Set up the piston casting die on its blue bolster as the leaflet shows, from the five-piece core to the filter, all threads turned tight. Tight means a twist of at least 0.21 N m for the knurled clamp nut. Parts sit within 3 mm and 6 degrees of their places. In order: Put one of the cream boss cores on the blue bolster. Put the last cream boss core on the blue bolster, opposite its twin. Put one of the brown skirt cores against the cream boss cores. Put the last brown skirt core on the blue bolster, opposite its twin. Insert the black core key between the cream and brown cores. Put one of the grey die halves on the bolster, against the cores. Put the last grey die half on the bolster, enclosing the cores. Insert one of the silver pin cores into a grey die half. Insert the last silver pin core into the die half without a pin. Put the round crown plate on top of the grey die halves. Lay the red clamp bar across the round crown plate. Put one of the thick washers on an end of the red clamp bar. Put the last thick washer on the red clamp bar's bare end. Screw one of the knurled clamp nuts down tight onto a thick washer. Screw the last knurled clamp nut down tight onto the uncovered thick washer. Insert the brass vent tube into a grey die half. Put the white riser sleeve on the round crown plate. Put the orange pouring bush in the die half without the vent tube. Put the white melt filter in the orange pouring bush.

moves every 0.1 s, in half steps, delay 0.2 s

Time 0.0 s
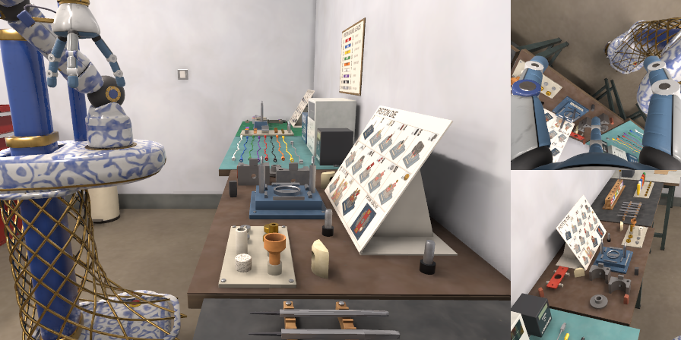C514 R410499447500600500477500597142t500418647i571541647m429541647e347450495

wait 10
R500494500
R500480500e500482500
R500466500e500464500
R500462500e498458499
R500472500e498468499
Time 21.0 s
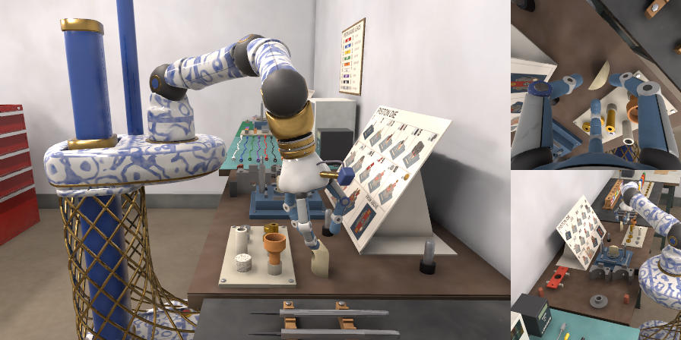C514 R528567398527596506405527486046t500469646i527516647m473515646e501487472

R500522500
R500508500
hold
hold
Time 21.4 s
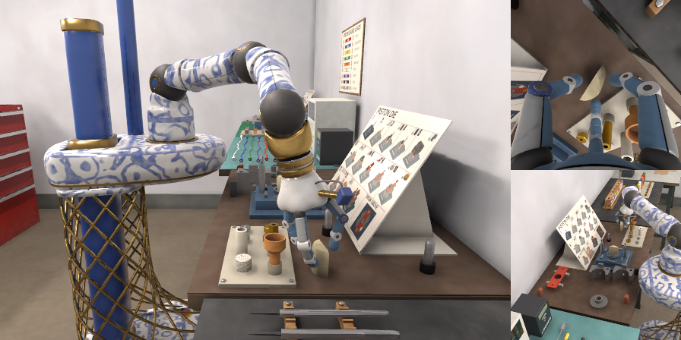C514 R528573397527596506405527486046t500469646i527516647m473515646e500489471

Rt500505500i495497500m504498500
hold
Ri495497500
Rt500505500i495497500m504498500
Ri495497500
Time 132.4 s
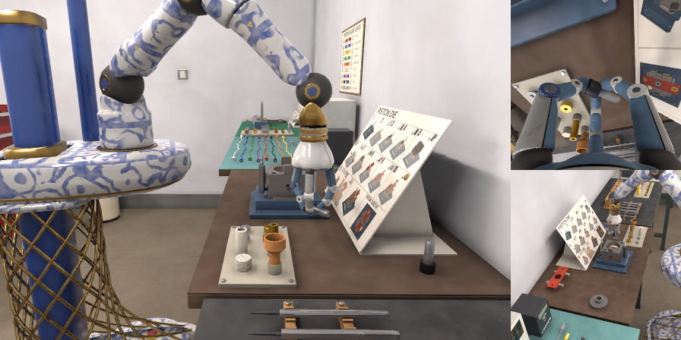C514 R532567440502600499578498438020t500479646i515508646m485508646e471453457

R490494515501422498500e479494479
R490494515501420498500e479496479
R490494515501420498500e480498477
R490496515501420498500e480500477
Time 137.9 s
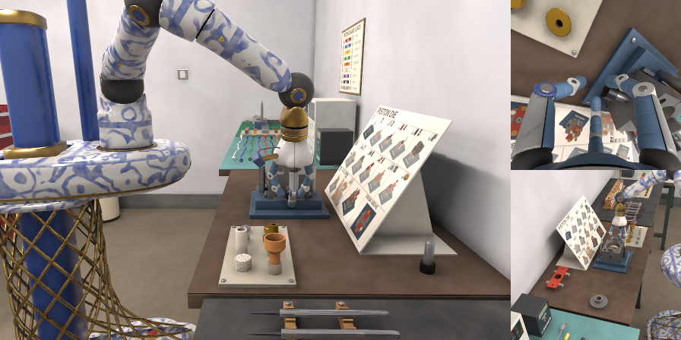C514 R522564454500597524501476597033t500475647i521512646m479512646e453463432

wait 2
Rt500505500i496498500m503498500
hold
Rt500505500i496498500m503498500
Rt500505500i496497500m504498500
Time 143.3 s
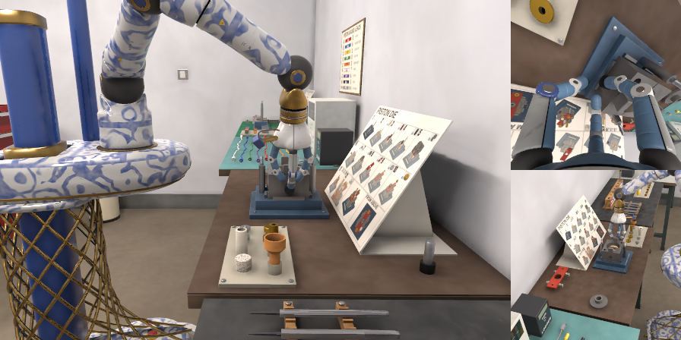C514 R522555461500597524502476597028t500478647i519512647m482511647e453456435

Rt500501500i499499500 B529469500
B535462500
B537460500
B536462500
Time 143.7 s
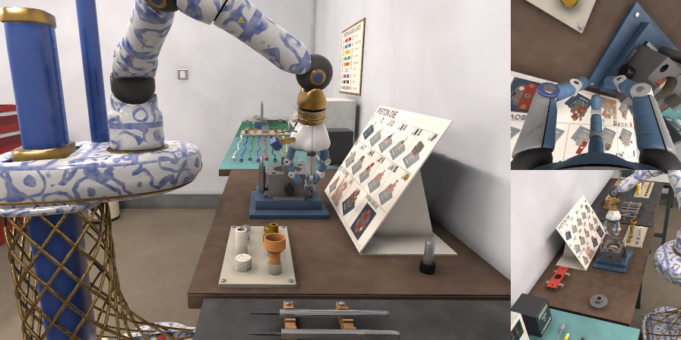C514 R536555452500597524502476597027t500479646i519511647m482511647e466456426

B531468500
B522476500
B511488500
hold
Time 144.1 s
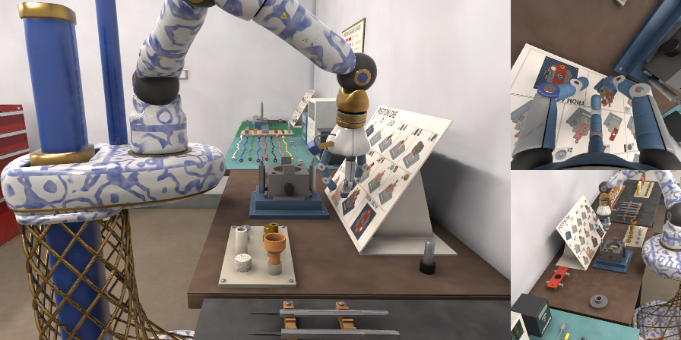C514 R552556441500597524502476597026t500479646i518511647m482511647e482456416

hold
R500500500
hold
hold
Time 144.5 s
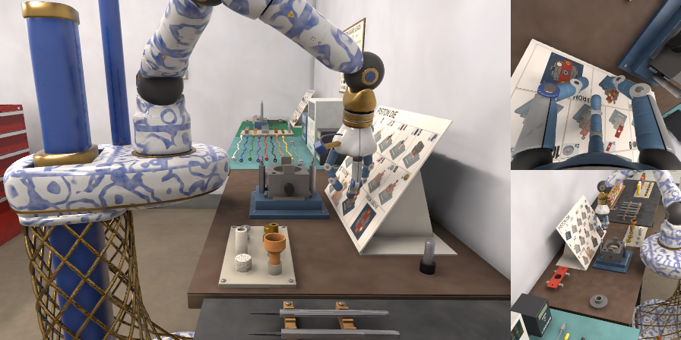C514 R553556441500597524502476597026t500479646i518511647m482511647e483456415

hold
hold
R501480496500502500500
R501462490500506500500
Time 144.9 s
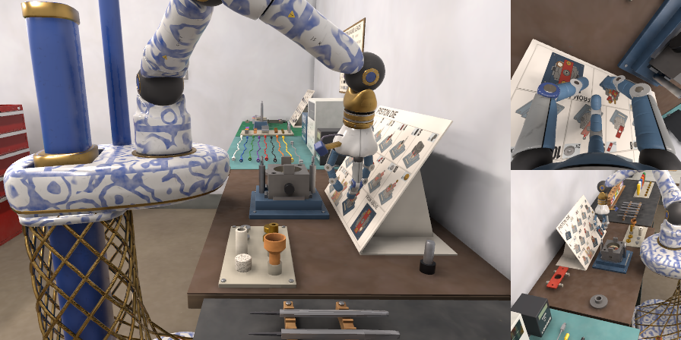C514 R553556441500597524502476597026t500479646i518511647m482511647e483456415

R504450471500520500500
R505448454497538500500
R508454448496556502500
R506464450496566502500
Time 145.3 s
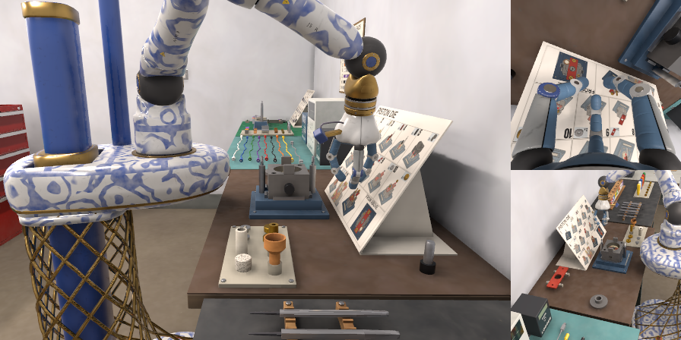C514 R553546435504597523516477596026t500479646i518511647m482511647e478451417

R507470456496572502500
R506472460496574502500
R507474464497574503500
R510474464497574503500e499476528
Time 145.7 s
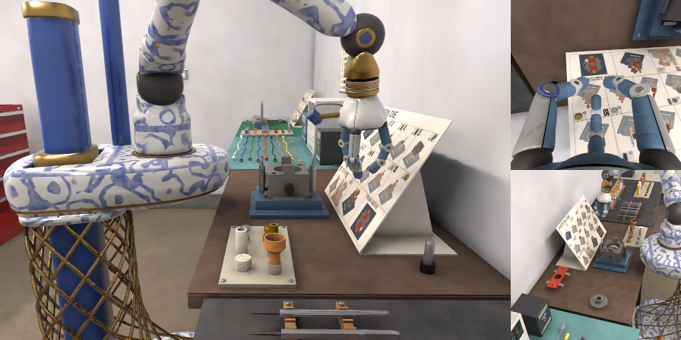C514 R555540425512598516562480576026t500479646i518511647m482511647e475443422

R513472464497576503500e505480528
R516472466497576503500
R520472467499576504500
R522474469499574504500
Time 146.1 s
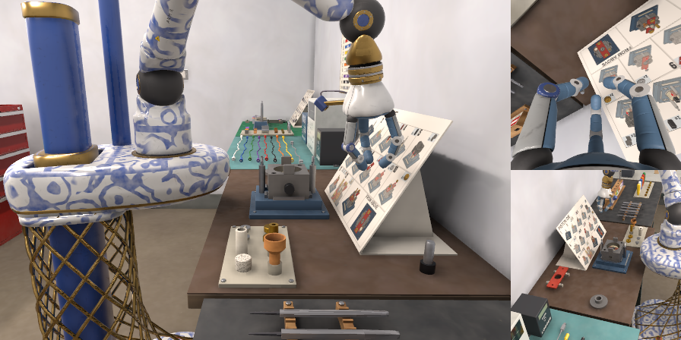C514 R557534418516598507593482532026t500479646i518511647m482511647e476439429

R523474470499574504500
R525474471499574504500
R528474471500576506500
R529474472500576506500
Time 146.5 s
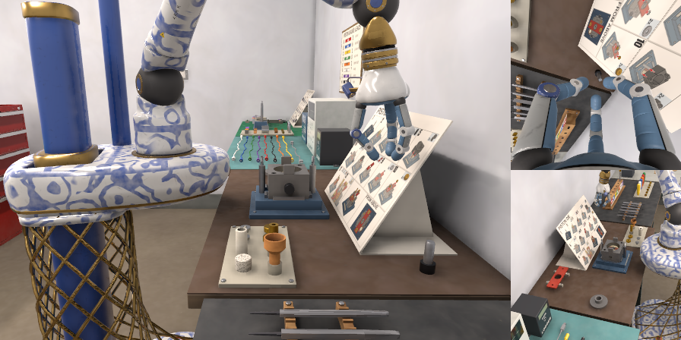C514 R562529411514599498597486479026t500479646i518511647m482511647e482438434

R532476475502574504500
R535478475502574504500e541530504
R536484473502576504500
R538494472503576503500
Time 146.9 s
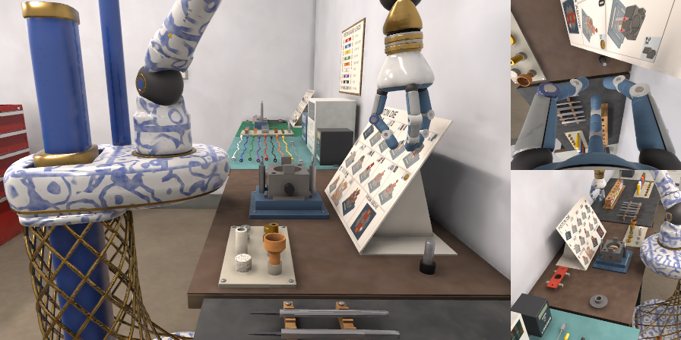C514 R569524405508600494572491431026t500479646i518511647m482511647e491443437

R535510475502574501500
R530524478502574501500
R523536483503574500500
R516542488503574500500
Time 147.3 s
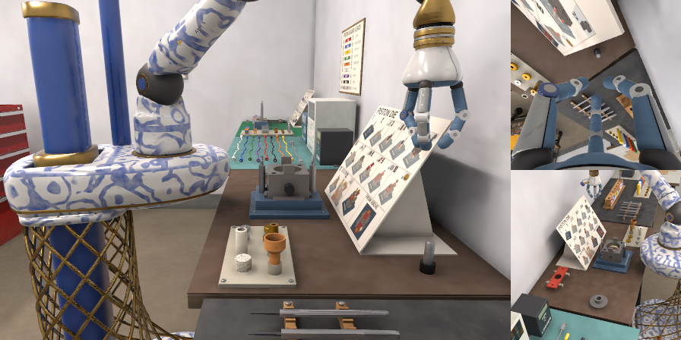C514 R576525400502600494524494403026t500479646i518511647m482511647e502453437

R509546492503576500500
R507548495504576498500
R503548497504574498500
R501548498504574498500
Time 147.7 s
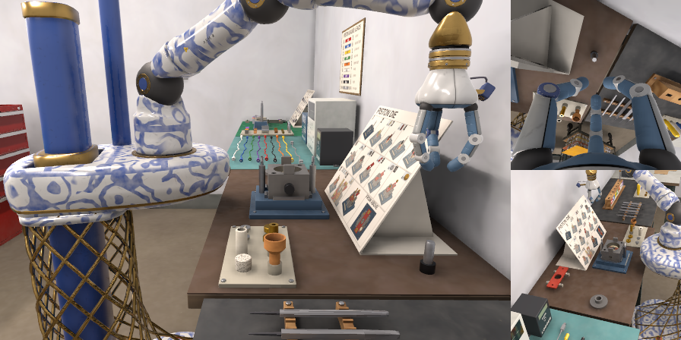C514 R578535398499600498470497405026t500479646i518511647m482511647e508462436

R501552498503574497500
R500560500503570497500
R498568499503562497500e505520491
R498572499501550498500
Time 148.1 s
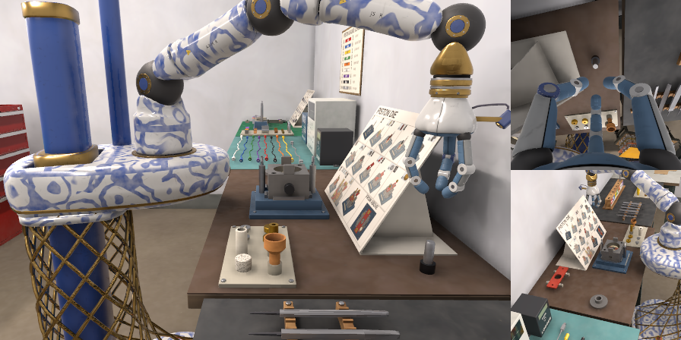C514 R579546398499600501425500434026t500479646i518511647m482511647e510467436

R498566499500530497500
R500552500
R500526500498502499500
R500508500500500500500
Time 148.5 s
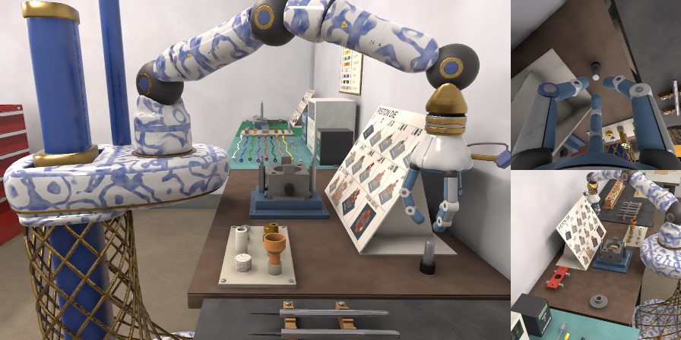C514 R578560397500600502411501454026t500479646i518511647m482511647e512472435

hold
hold
R500510500
R500520500
R500532500
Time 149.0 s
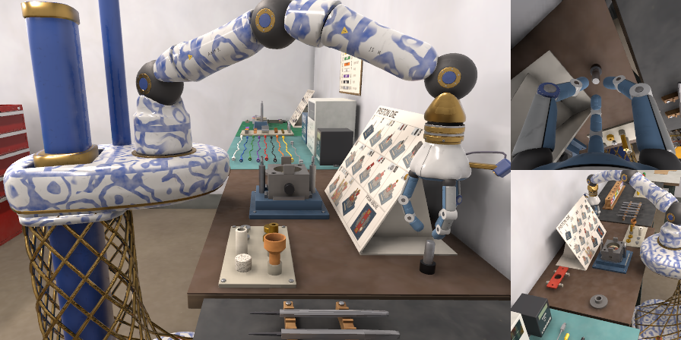C514 R578561397500600502411501454026t500479646i518511647m482511647e512473434

R502538501
R502536501
R500526500
R498514499
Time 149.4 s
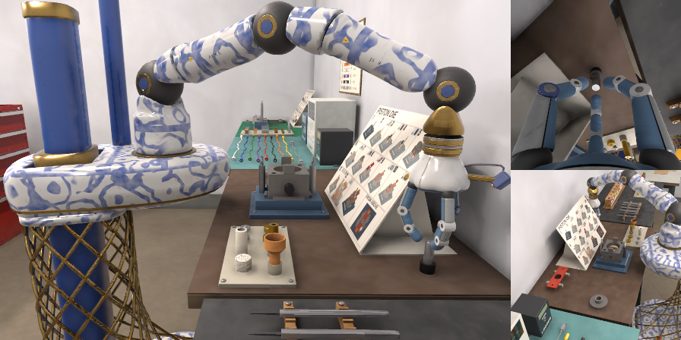C514 R579568398500600502411501454026t500479646i518511647m482511647e513477434

hold
R500500500
hold
Rt500502500i497498500m502498500
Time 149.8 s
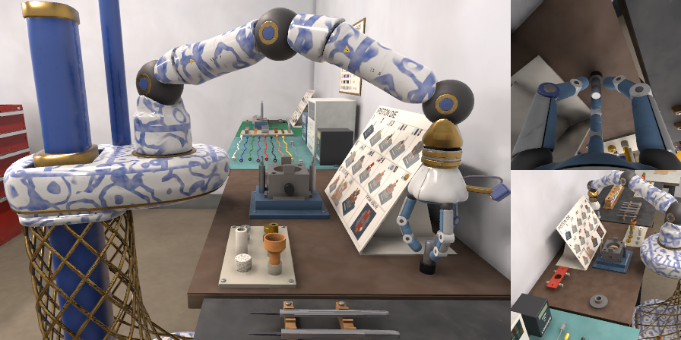C514 R579571397500600502411501454026t500479646i518511647m482511647e513478434

Rt500505500i495497500m504497500
Rm504497500
Rt500505500i495497500m505497500
Rt500505500i495497500m505497500
Rt500505500i495497500m505497500
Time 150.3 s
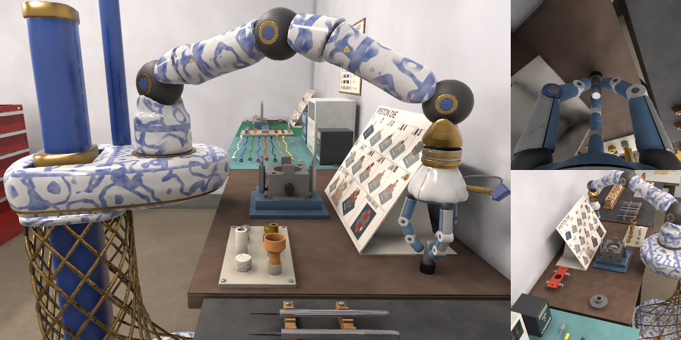C514 R579571397500600502411501454016t500484646i514508647m486508647e513478434

Rt500503500i499499499m501500499
Rt500503498i494496496m506497496
Rt500506496i490494494m510494494
Rt500508495i487492492m513492493
Ri487493493m512493494
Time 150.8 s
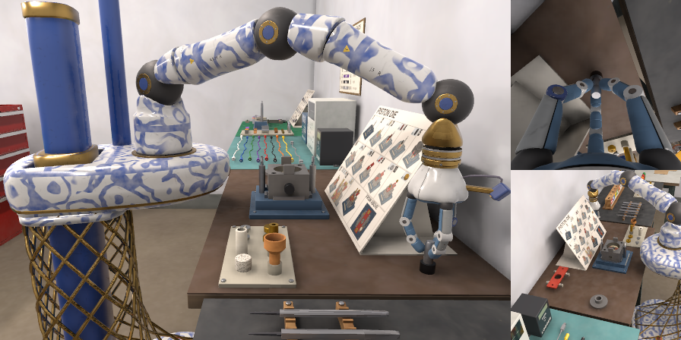C514 R579571397500600502411501454012t500487647i512507647m487507647e513478434

hold
Ri488494494m512494494
hold
hold
R496496499502500491500
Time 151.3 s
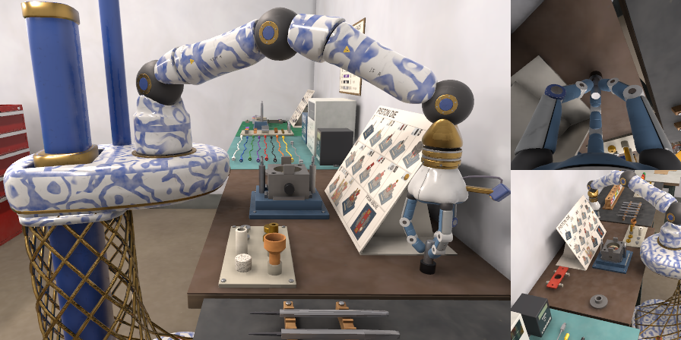C514 R579571397500600502411501454011t500487646i511506647m487507647e514478434

R491496495509500481500
R484496491516500469500
R479498487523500462500
R475500486527500454500
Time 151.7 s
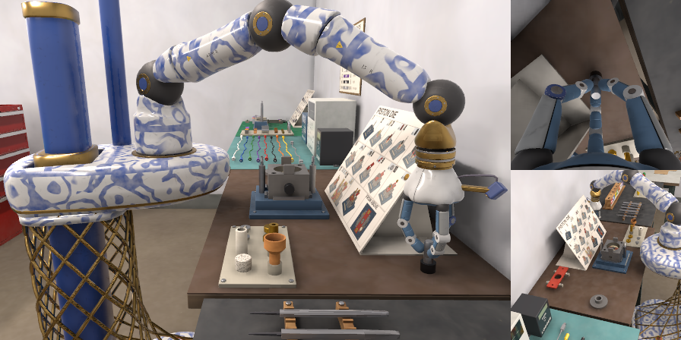C514 R578570397513599508412515454011t500487646i511506647m487507647e508472429

R471502485528500450500e392494398
R471504485525500453500e390514401
R473508485523500459500e402532418
R476510487518500470500e428538440
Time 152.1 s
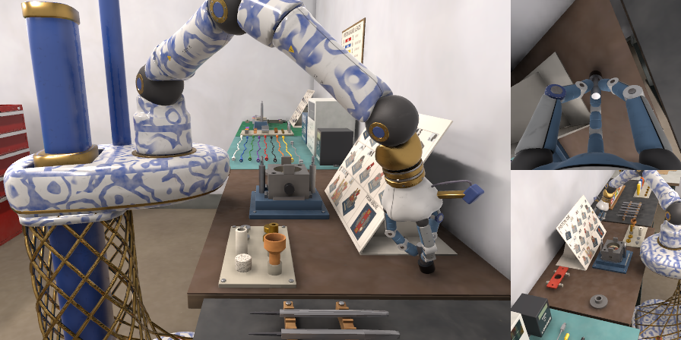C514 R573570395544587524423550459011t500487646i511506647m487507647e488469411

R478512486511500481500
R481514489506500487500
R484516491505500491500
R487516494505500494500
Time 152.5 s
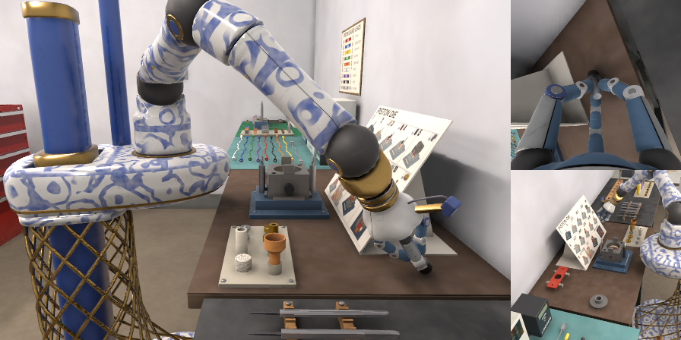C514 R569571392557576530433565464011t500488645i511507647m487507647e477475402

R491516495504500495500
R493514496502500494500t500505498i487493492
R494514498
hold
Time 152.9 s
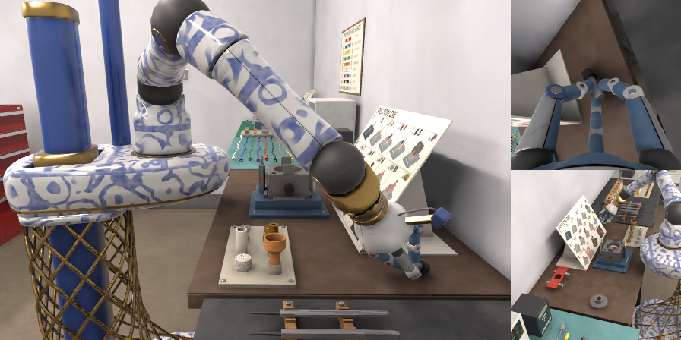C514 R567574391561572532436569466011t500489644i512507647m487508648e472479399

hold
Rt500503500i486493492m514493492
hold
Rt500502500i489495494m511495494
Rt500501499i496498498m504498498
R502502501t500499500i501500500m499500500
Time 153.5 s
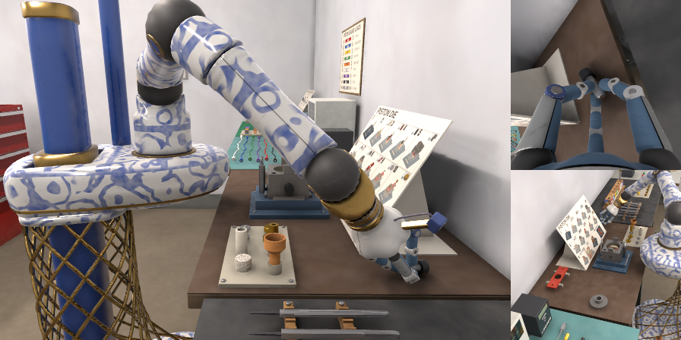C514 R567575390562572533437570466011t500489644i512507648m486508648e472480399

Rt500498500i501500500m499500500
R502500501t500497501i501501500m499501500
R502498501t500497500i502501499m499501499
R502496501500500503500t500494501i506503499m495503499
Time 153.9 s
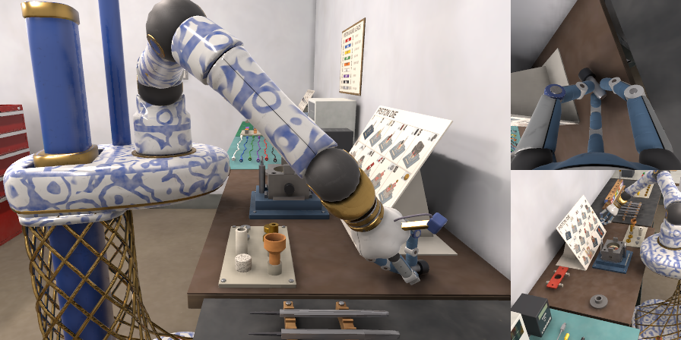C514 R567575390561572533436569466015t500488644i514508648m484509648e472480399

R505492504495500512500t500487502i511506499m491505499
R509486505489500522500t500486502
R513484506482500532500
R515486507479500540500
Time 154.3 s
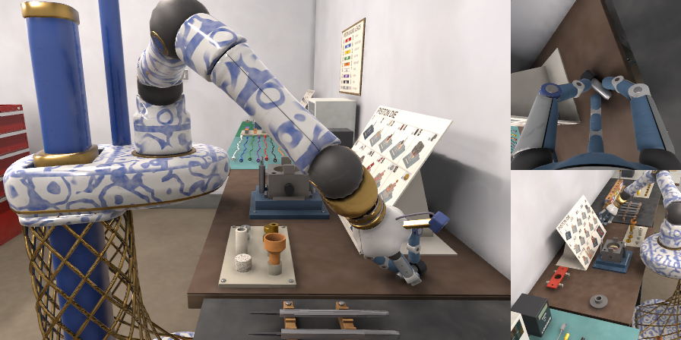C514 R567574391557576531433565465031t500478646i521512647m479512647e477476402

R516488509476500543500
R518490510475500544500
R518492510476500546500
R521494510476500546500
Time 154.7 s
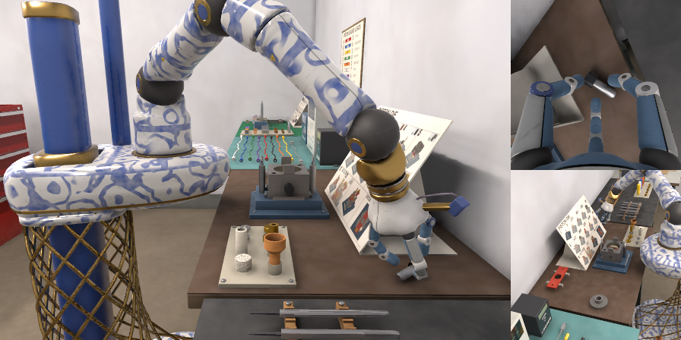C514 R569573393534592519418539457042t500471646i525515647m475514647e496468418

R521498510479500540500
R518500510482500530500
R510500506488500516500
hold
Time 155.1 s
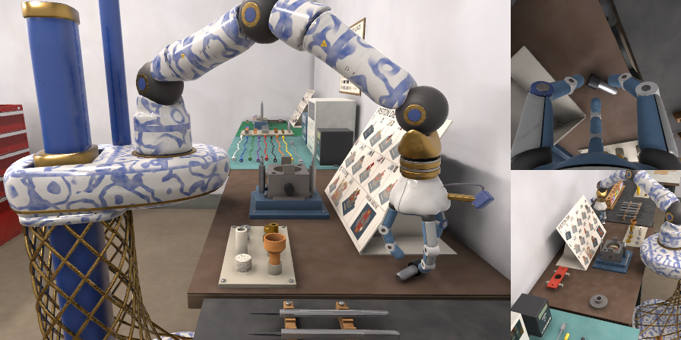C514 R572573394505600505411507454042t500471646i525515647m475514647e510474431

hold
R500500500499500502500
hold
hold
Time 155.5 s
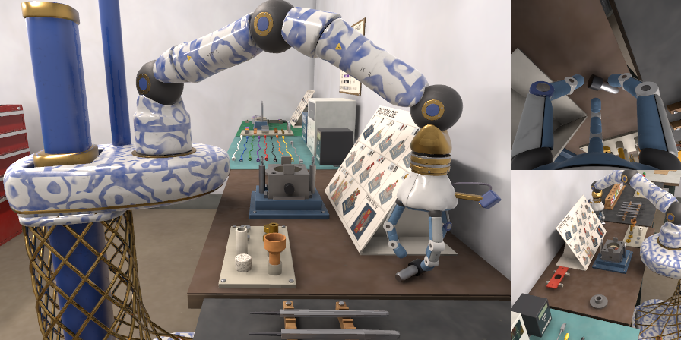C514 R573573394500600502411501454042t500471646i525515647m475514647e512475433

R497510500501498498500
R494522500
R494526500501496498500
R496524499
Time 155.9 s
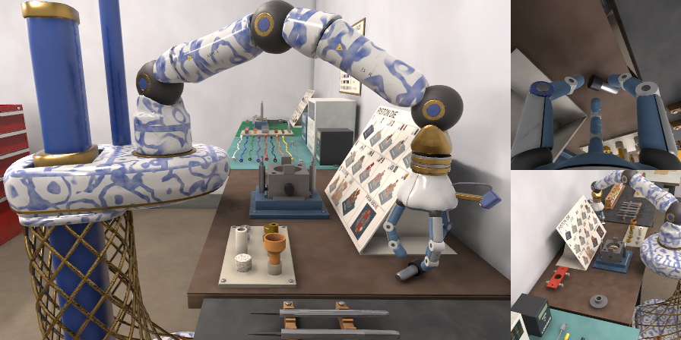C514 R572574394500600502412501453042t500471646i525515647m475514647e512476432

R498514499500498500500
R500506500
hold
hold
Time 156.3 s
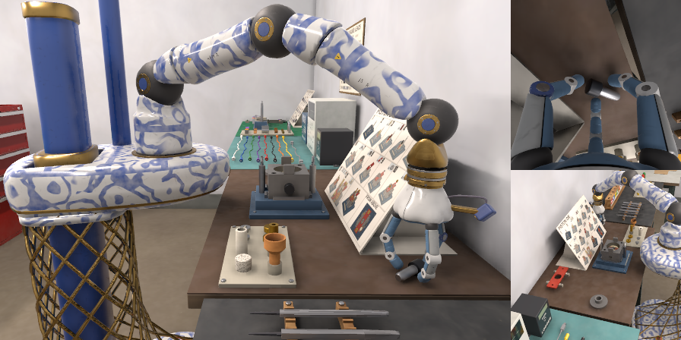C514 R572578394500600502412502452042t500471646i525515647m475514647e512477432

Rt500502500i497498499m504498499
Rt500504500i495497499m505497499
Rt500504500i495497500m505497500
Rt500504500m504498500
Rt500504500i496498500m504498500
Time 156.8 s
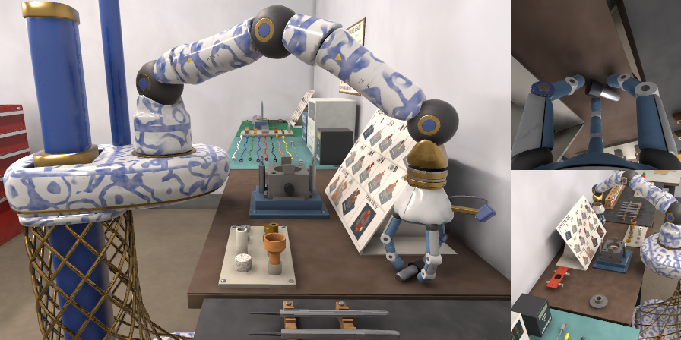C514 R572578394500600502412502452035t500474646i522513646m478512646e512477432

Rt500504500i496497500m505497500
Rt500504500i496497500
Rt500504500i496498500m501500500
Rt500500501i499500499m501499499
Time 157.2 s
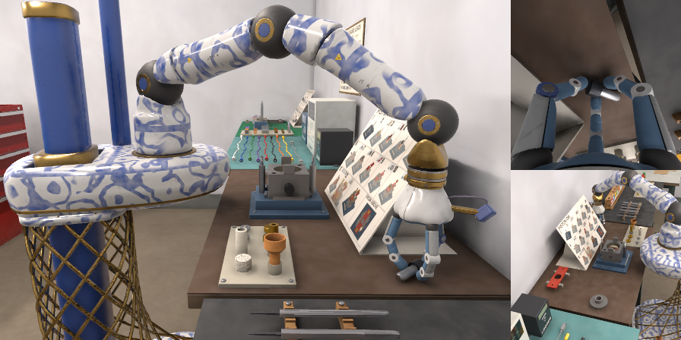C514 R572578394500600502412502452025t500479646i518510647m483510647e512477432

Rt500503498i495497497m506496497
Rt500506497i491495496m511494495
Rt500509496i489493495m513493494
Rm511493494
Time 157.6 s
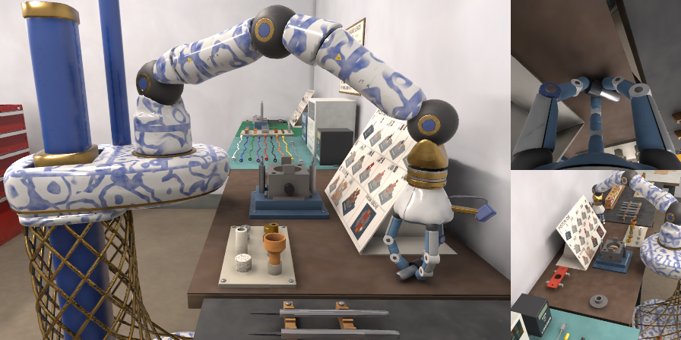C514 R572578394500600502412502452022t500480646i516510646m484509646e512477432

Ri491494495m509493495
Ri492494496
Rm508493496
hold
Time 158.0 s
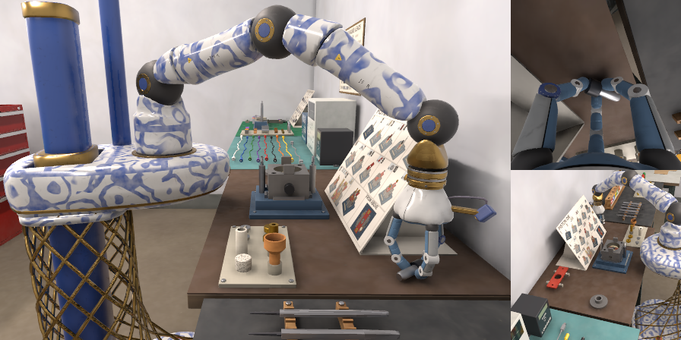C514 R572578394500600502412502452020t500480646i515509646m486509646e512477432

R500496500
R500480500
R500458500e490476496
R498428499500498500500t500509496i493493496m507492495
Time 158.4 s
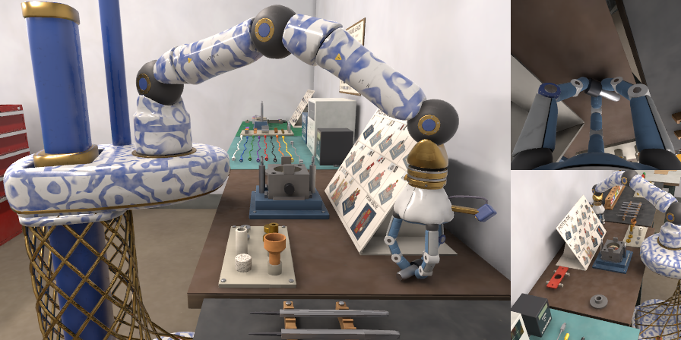C514 R572577394501600502412502452020t500480646i515509646m486509646e512476432

R497404500500496500500
R495388509500492500500
R487386518500488503500
R471396536500484503500
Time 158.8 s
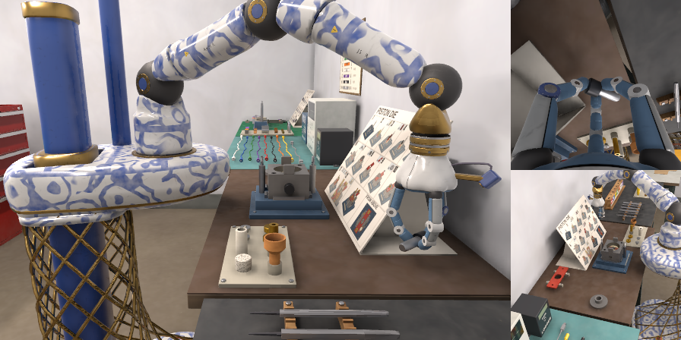C514 R571559395501600502414502449020t500480646i515509646m486509646e507465433

R457416555500482503500
R442442576500478503500
R432468587500476503500e444416544
R427486590499474504500i494493496m506492496e444426544
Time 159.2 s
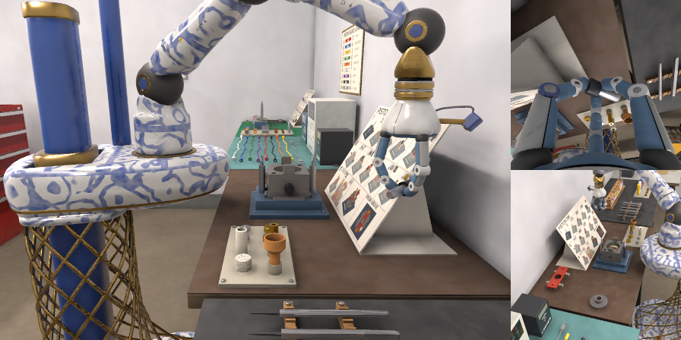C514 R563541406500600501422500438020t500479646i515509646m486508646e499446441

R427494593499474504500e447438546
R427498596500474503500e448446548
R430500598500476503500e448452548
R435500600499476504500e454458547
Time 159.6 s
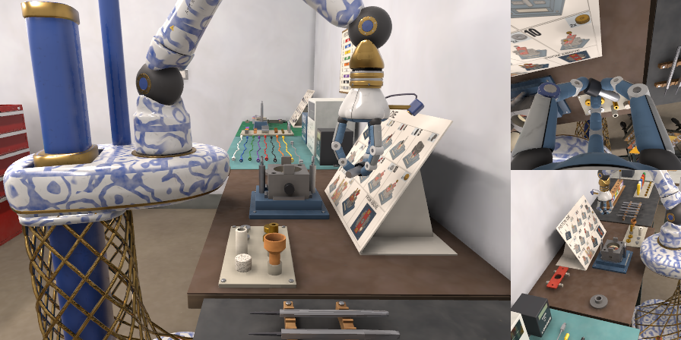C514 R548540425499600499435498424020t500479646i515508646m486508646e487432451

R441500605499474504500e456466547
R448498609499474502500
R452498610499474502500i495493497m505493497
R460498611500476503500
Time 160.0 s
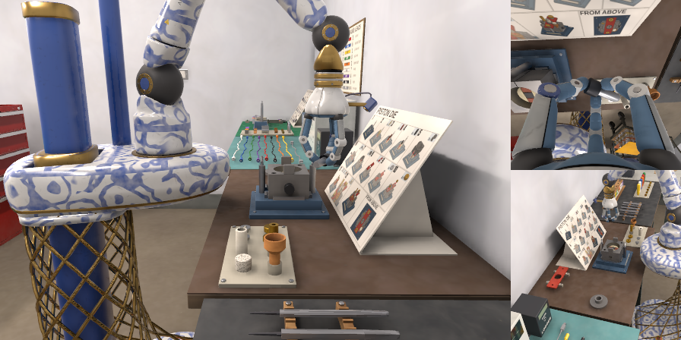C514 R535540447498600496450496414020t500479646i515508646m486508646e477424462

R465500613500476503500
R471500615499474502500
R477500618499474502500
R484500619499476502500
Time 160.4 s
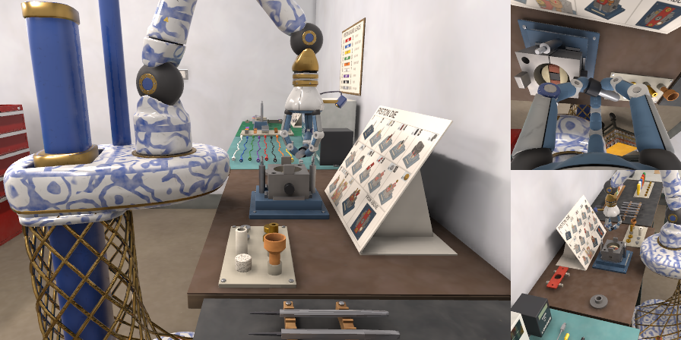C514 R527540470498600494466494406020t500479647i515508646m485508646e471421471

R488500617499476502500
R490500618499476502500
R491504617500476503500e526510525
R491518611502478501500t500510495i496493497e539516526
